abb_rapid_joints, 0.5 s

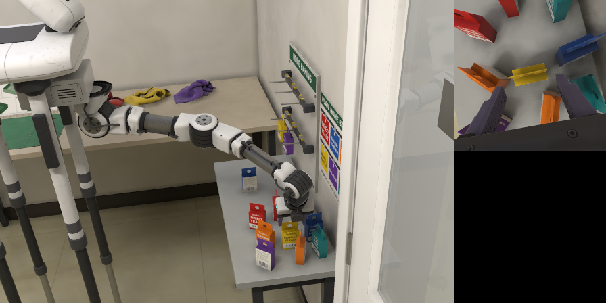R joints 13 86 104 41 -81 -98 38, 820 -284 126, 2 44 -90, 100 -5 1, 66. Torso joints 675. Base. Camera 506 -1521 1093, 9 87 -48, 99 -14 -7
MoveAbsJ [13.3,85.5,103.8,41.2,-81.3,-98.1,37.6], vmax, fine, tool0;
g_MoveTo 66.4;
Set_torso [675.4];
Set_base [0.0,0.0,0.0];

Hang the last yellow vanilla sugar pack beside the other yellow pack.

MoveAbsJ [12.7,83.1,104.0,40.9,-79.8,-96.1,37.8], vmax, fine, tool0;
